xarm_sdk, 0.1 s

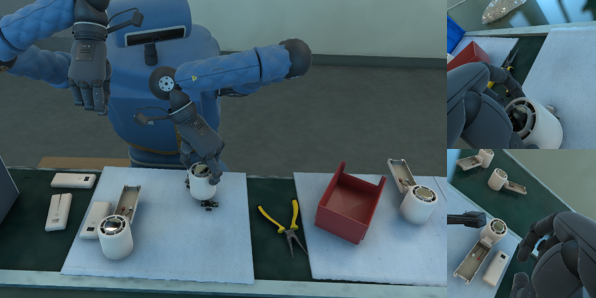R 584 -24 992, 0 0 -100, 100 0 0, 4, tips 17 32 107, 25 61 109, 6 44 75, -13 40 67. L 604 181 835, 0 0 -100, -53 -85 0, 36, tips 17 -11 117, 27 -82 118, 6 -45 64, -14 -42 57. Camera 1196 236 1418, -76 -1 -65, -3 100 2
right.set_servo_cartesian([583.8, -24.4, 992.1, 180.0, 0.1, 89.9])
right.set_gripper_position(35)
right.move_thumb(17.4, 31.8, 107.4)
right.move_index(25.2, 60.8, 108.6)
right.move_middle(5.6, 43.6, 74.9)
right.move_ring(-13.1, 40.3, 66.8)
left.set_servo_cartesian([604.0, 181.2, 834.9, 179.9, 0.1, -31.9])
left.set_gripper_position(321)
left.move_thumb(16.5, -10.7, 117.5)
left.move_index(26.9, -81.9, 118.5)
left.move_middle(5.6, -45.0, 63.7)
left.move_ring(-13.5, -42.3, 56.6)

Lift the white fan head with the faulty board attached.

right.set_servo_cartesian([584.1, -24.5, 991.7, 180.1, 0.1, 89.9])
right.move_thumb(17.3, 31.7, 107.4)
right.move_index(25.1, 61.0, 108.7)
right.move_middle(5.6, 43.5, 75.3)
right.move_ring(-13.1, 40.4, 67.4)
left.set_servo_cartesian([609.8, 171.0, 834.2, 179.8, 0.1, -40.9])
left.set_gripper_position(185)
left.move_thumb(20.2, -24.8, 115.5)
left.move_index(25.8, -67.4, 115.4)
left.move_middle(5.6, -45.1, 63.6)
left.move_ring(-13.5, -43.2, 56.7)
